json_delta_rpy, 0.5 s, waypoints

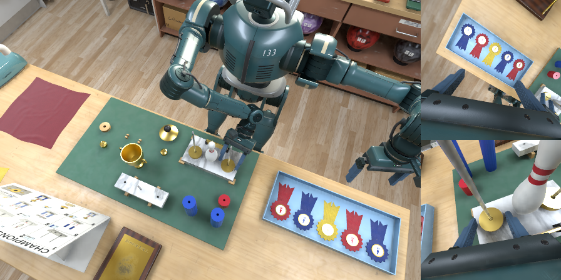R 406 60 61, 72 -10 -69, -13 -99 0, 63. L 383 462 295, 20 7 -98, 34 -94 1, 110. Base. Camera 771 136 984, -41 -18 -90, -41 91 1

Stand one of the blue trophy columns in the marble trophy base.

{"right": {"position": {"x": -42.0, "y": 5.8, "z": 99.5}, "rotation": {"roll": 0.4, "pitch": 1.2, "yaw": 1.2}, "grip": 0.60}, "left": {"position": {"x": -0.5, "y": 0.1, "z": 0.1}}, "base": {"forward": 0.1, "left": 0.0, "turn_left": 0.0}}
